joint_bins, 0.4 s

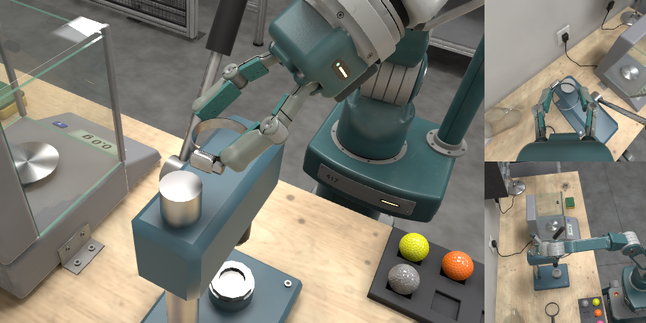R joints -8 23 59 143 -64 51, 660 -23 390, 60 -47 -65, -61 -79 0, 41. Camera 880 94 597, -66 -30 -68, -48 88 8

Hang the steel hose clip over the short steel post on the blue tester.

135 134 130 129 138 127 113
